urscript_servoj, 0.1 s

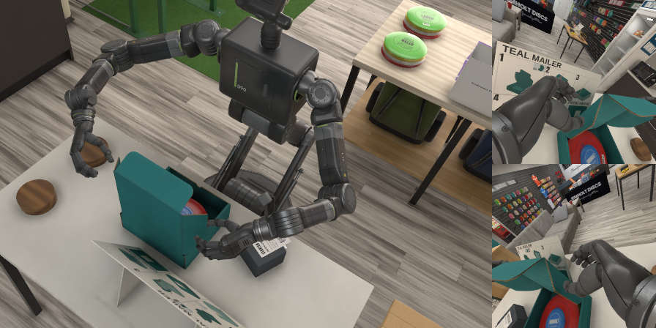R joints 64 52 -50 88 101 -42 44, 601 -178 278, 3 90 -44, 100 -5 -4, 45, tips 15 17 124, 21 77 126, 4 77 125, -13 77 122, -27 79 109. L joints 48 38 -18 89 82 -62 45, 597 191 279, 4 -90 -44, -100 -6 4, 44, tips 15 -17 125, 21 -76 126, 4 -77 125, -12 -77 122, -28 -79 109. Torso joints 277. Base. Camera 1132 542 1378, -56 -28 -78, -55 83 10
servoj([1.1209, 0.9093, -0.8806, 1.5321, 1.7652, -0.7284, 0.7760]) # right
rq_move(135) # right
set_thumb([0.015, 0.017, 0.124]) # right
set_index([0.021, 0.077, 0.126]) # right
set_middle([0.004, 0.077, 0.125]) # right
set_ring([-0.013, 0.077, 0.122]) # right
set_little([-0.027, 0.079, 0.109]) # right
servoj([0.8418, 0.6691, -0.3092, 1.5498, 1.4278, -1.0742, 0.7879]) # left
rq_move(137) # left
set_thumb([0.015, -0.017, 0.125]) # left
set_index([0.021, -0.076, 0.126]) # left
set_middle([0.004, -0.077, 0.125]) # left
set_ring([-0.012, -0.077, 0.122]) # left
set_little([-0.028, -0.079, 0.109]) # left
set_torso([0.277])
set_base([0.000, 0.000, 0.0000])

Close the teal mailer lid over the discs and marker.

servoj([1.1166, 0.9046, -0.8749, 1.5267, 1.7752, -0.7298, 0.7542]) # right
rq_move(113) # right
set_thumb([0.015, 0.011, 0.124]) # right
set_index([0.021, 0.083, 0.126]) # right
set_middle([0.004, 0.082, 0.125]) # right
set_ring([-0.013, 0.083, 0.122]) # right
set_little([-0.027, 0.085, 0.109]) # right
servoj([0.8463, 0.6644, -0.3122, 1.5440, 1.4326, -1.0787, 0.7806]) # left
rq_move(118) # left
set_thumb([0.015, -0.012, 0.125]) # left
set_index([0.021, -0.081, 0.126]) # left
set_middle([0.004, -0.082, 0.125]) # left
set_ring([-0.012, -0.082, 0.122]) # left
set_little([-0.028, -0.084, 0.109]) # left
set_base([0.000, 0.000, 0.0004])
